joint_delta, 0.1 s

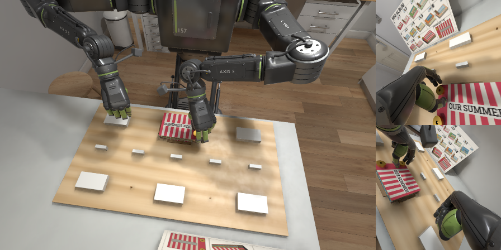R joints 104 66 -110 130 65 -52 44, 420 -190 102, -1 0 -100, 88 48 0, 0, tips 21 44 80, 17 48 125, 6 43 74, -10 41 66, -22 39 60. L joints 94 19 -106 115 58 -97 127, 436 54 55, -1 0 -100, -88 -48 1, 36, tips 15 -21 124, 24 -72 125, 6 -72 125, -10 -40 66, -21 -39 59. Torso joints 334. Base. Camera 777 59 636, -54 -6 -84, -14 99 2

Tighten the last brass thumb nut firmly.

Rt500500500i500500500m500500500r500500501l500500500 L502510502507498515480485t500489500i500511500m500511500r500500500l499500500 B500500500
